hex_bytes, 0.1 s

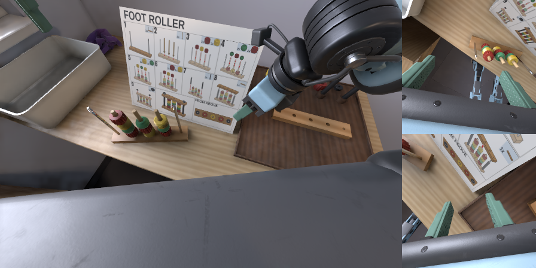R 117 281 218, -23 95 20, 69 1 72, 56. L -328 115 264, 1 100 -9, 100 0 10, 110. Base. Head -6 63. Camera 1201, 0 89 46, 100 0 0

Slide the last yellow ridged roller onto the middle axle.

7A59638257F78258577DC800800800800800800000800800800800800
